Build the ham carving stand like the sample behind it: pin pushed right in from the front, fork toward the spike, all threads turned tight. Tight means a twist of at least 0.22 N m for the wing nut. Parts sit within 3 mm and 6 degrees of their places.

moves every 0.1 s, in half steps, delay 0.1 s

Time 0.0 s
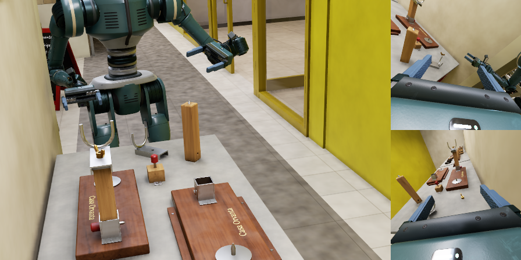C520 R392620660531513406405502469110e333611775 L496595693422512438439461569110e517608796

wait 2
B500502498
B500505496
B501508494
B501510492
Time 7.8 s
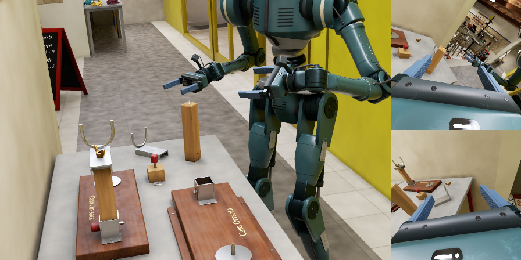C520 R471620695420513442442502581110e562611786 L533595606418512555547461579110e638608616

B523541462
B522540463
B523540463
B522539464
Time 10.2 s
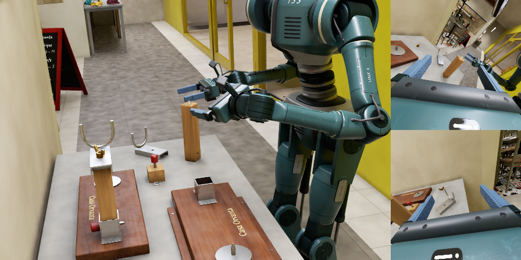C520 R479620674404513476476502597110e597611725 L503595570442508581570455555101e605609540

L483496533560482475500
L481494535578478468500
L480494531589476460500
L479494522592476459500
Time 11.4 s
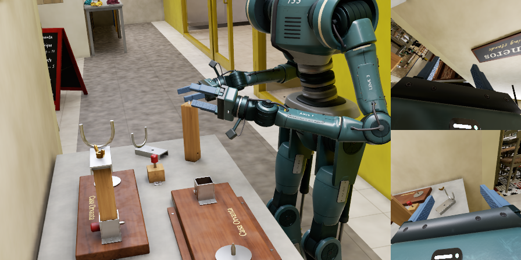C520 R479620674404513476476502597110e597611725 L490597586404484523493435425076e614616551

L485534566564504433500
L489534577553508429500
L496532581539510428500
L500530582529512426500
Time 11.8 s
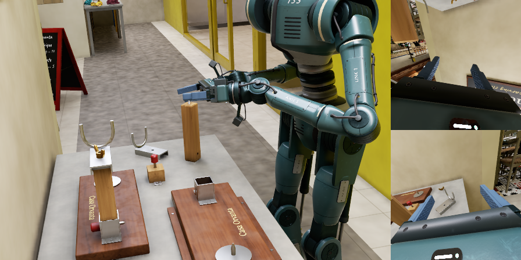C520 R479620674404513476476502597110e597611725 L488603601406521526469479407076e594606537

L503526576515510425500
L503524568500510425500
L506524562488510428500
L507520558479512431500
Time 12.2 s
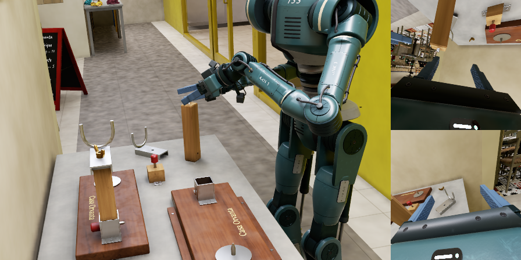C520 R479620674404513476476502597110e597611725 L488608616430564533459502409076e569598541

L511518549472512435500
L513514537469514441500
L514510521472510456500
L511504508478506469500
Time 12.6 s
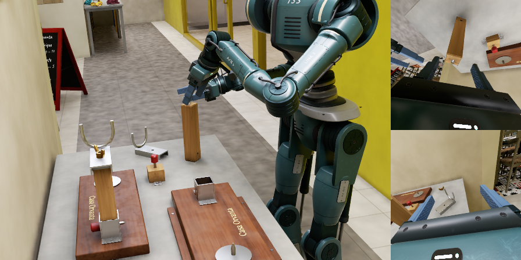C520 R479620674404513476476502597110e597611725 L490610624465591522452502412076e548588554

L506502499487502483500
L502500498493502493500
hold
L500500500500500500500
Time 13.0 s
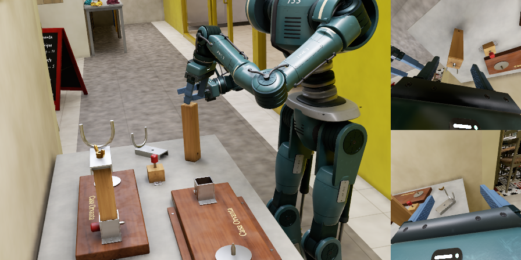C520 R479620674404513476476502597110e597611725 L491611624473595516450500413076e544586557

hold
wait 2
L493518505500500500484
L486538509
L481556513502500500500
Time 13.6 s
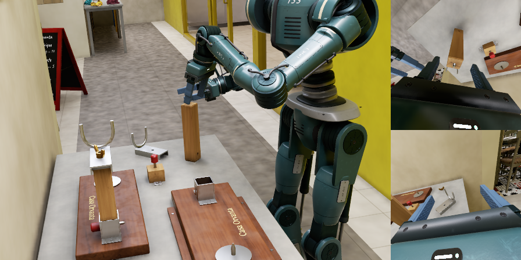C520 R479620674404513476476502597110e597611725 L491613625473595516450501413066e545587558

L479564514
L479566512
L482556511
L488540508
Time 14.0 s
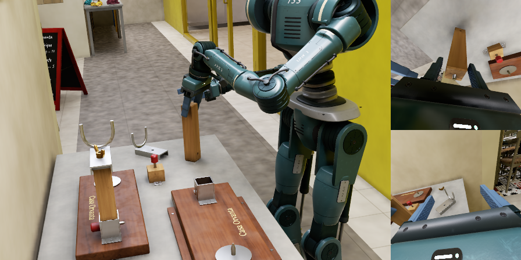C520 R479620674404513476476502597110e597611725 L486626627473595517450501413060e546592561

L493522505
L498510502
hold
hold
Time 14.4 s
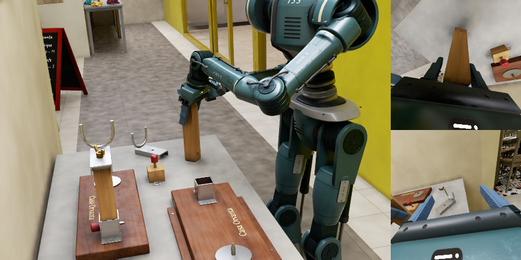C520 R479620674404513476476502597110e597611725 L485630628472595517450501413060e547593562

L500500500500500500460
L500500500500500500460
L500500500500500500460
L500500500500500500460
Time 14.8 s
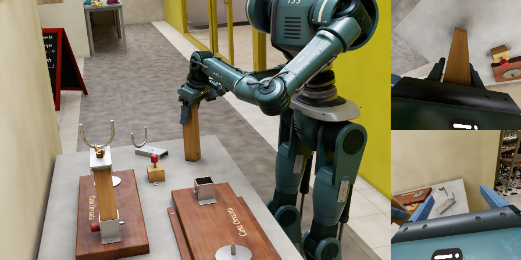C520 R479620674404513476476502597110e597611725 L485630628472595517450501413041e547593562

L500500500500500500460
hold
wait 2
L500480500
L501458494
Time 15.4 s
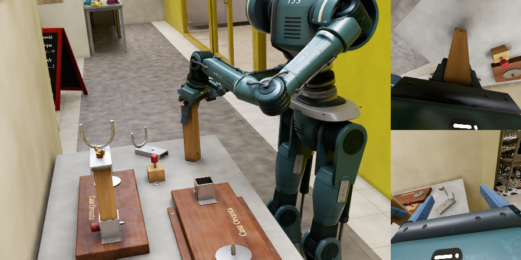C520 R479620674404513476476502597110e597611725 L485628628472595517450501413040e546592561

L501436472500494500500
L506426446500486500500
L507428422500478500500
L509442410500474500500e520476441
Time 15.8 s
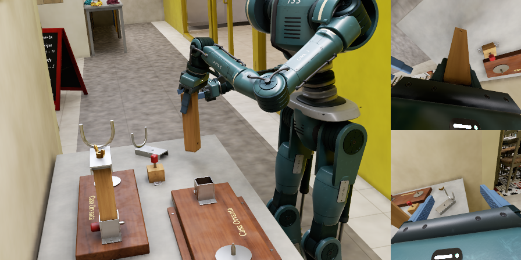C520 R479620674404513476476502597110e597611725 L486616618471595515458501409040e547588555

L511454400500470500500
L512460398500470500500
L512464396500470500500
L511468394500470500500
